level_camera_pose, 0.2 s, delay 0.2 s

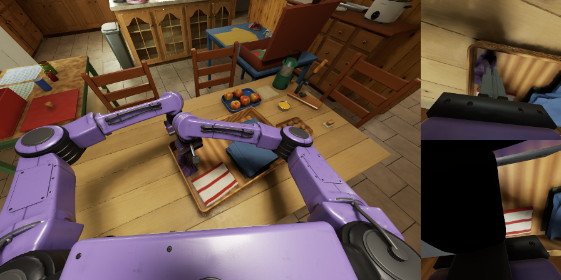R -88 549 295, -6 100 2, 86 4 52, 6. L -141 549 383, -1 100 -7, 86 4 51, 3. Base. Camera 686, 0 82 57, 100 0 0
R478637324494600502586504552006 L465637346499600493586504551003 B500500500

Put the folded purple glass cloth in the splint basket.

R485644328491600501585507552003 L472644350496600491586508550001
